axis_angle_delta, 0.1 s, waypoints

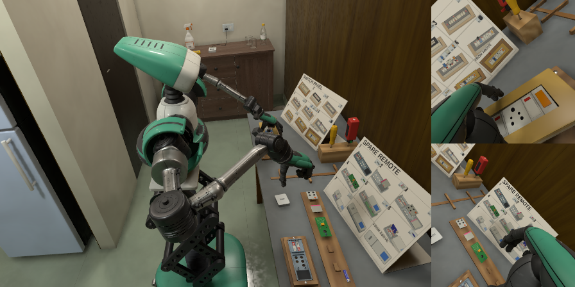R 412 -252 316, 1 0 -100, 91 41 1, 66, tips 16 6 125, 23 87 126, 6 87 126, -10 40 66, -21 39 60. L 425 410 65, -1 0 -100, -100 -4 1, 96, tips 15 12 123, 24 -106 124, 7 -107 126, -10 -39 65, -22 -40 58. Base. Camera 227 -1005 993, -6 83 -56, 99 1 -10

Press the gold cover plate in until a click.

right position: 0.0 0.0 0.0; rotation: -0.36 -0.09 -0.93 0.8; gripper: 6.7; thumb: 0.0 0.0 0.0; index: 0.0 0.0 0.0; middle: 0.0 0.0 0.0; ring: 0.0 0.0 0.0; little: 0.0 0.0 0.0
left position: -0.1 0.0 1.4; rotation: -0.27 -0.16 -0.95 1.6; gripper: 9.5; thumb: 0.0 -0.4 0.1; index: 0.0 0.6 0.1; middle: 0.0 0.3 -0.1; ring: 0.0 -0.1 0.0; little: 0.1 0.0 0.2
base: 0.0 0.0 0.0
